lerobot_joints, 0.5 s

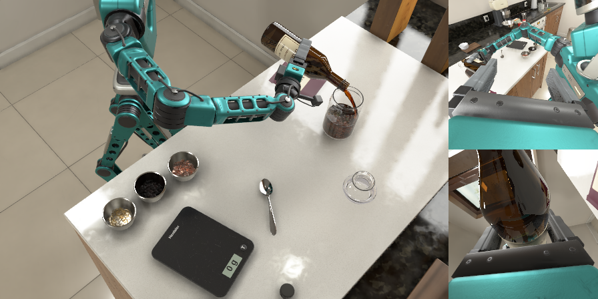R joints 101 60 -116 81 23 54 -13, 564 -208 199, 34 94 4, -10 8 -99, 79. L joints 75 29 -8 115 -59 87 -13, 294 86 414, -9 -96 -28, -96 16 -24, 94. Torso joints 202. Camera 355 -1201 1109, -1 58 -81, 100 2 1
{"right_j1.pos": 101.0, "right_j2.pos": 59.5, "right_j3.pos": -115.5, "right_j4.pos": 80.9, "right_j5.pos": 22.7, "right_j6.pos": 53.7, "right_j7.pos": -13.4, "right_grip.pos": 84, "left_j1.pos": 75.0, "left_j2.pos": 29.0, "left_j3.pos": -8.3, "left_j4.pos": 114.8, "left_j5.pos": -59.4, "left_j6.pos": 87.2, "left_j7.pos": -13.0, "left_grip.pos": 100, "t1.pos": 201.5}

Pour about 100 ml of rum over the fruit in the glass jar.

{"right_j1.pos": 101.3, "right_j2.pos": 59.8, "right_j3.pos": -115.5, "right_j4.pos": 81.2, "right_j5.pos": 22.9, "right_j6.pos": 53.6, "right_j7.pos": -12.7, "right_grip.pos": 65, "left_j1.pos": 75.0, "left_j2.pos": 29.1, "left_j3.pos": -8.2, "left_j4.pos": 114.9, "left_j5.pos": -59.4, "left_j6.pos": 87.2, "left_j7.pos": -12.9, "left_grip.pos": 100, "t1.pos": 201.7}
